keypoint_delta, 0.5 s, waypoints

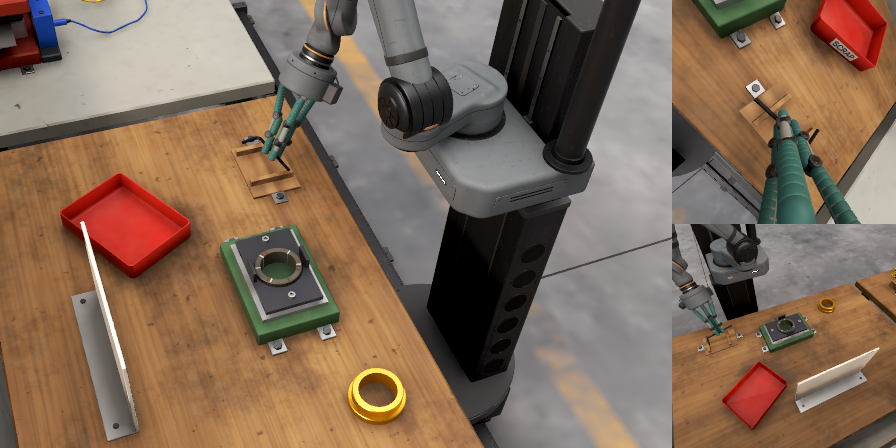R -54 1149 1266, -37 85 -37, -74 -51 -44, 14. Base. Camera 1209, 5 73 68, 100 -6 0

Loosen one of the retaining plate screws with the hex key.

R479455481499482464550495459
